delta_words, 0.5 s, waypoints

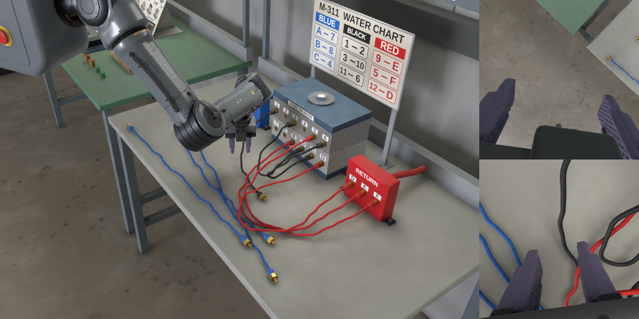R -7 887 1264, -1 98 22, 100 0 6, 40. L -655 332 1771, 0 100 0, 90 0 -44, 94. Base. Camera 1771, -1 59 80, 100 1 0

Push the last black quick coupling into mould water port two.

R left 1 down 19 away 2 tipnear 1 ccw 7 L right 0 tipaway 0 B500500500
